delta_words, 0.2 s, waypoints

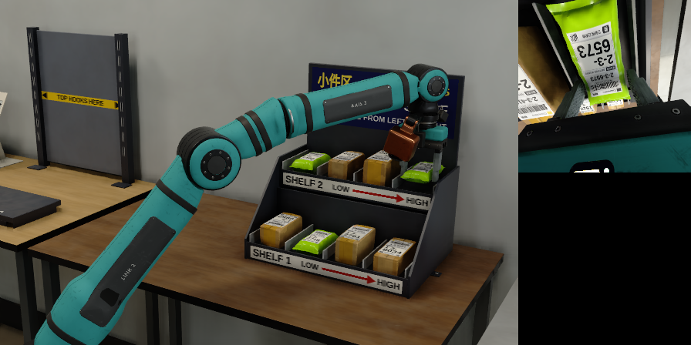R 393 504 1675, 0 100 0, 86 0 -51, 68. Camera 734, 0 29 96, 100 0 0

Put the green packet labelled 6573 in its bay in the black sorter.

R left 1 down 25 tipaway 0 close 10
